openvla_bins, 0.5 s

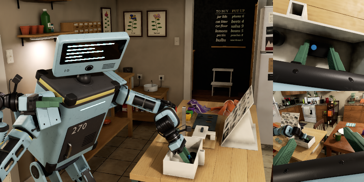R -284 39 1042, 99 1 16, 16 9 -98, 110. L 250 331 1382, 56 83 2, -34 24 -91, 39. Base. Camera 703, -2 -97 -24

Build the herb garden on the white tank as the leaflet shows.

128 128 128 128 128 128 255 128 133 129 128 128 128 0 128 128 128
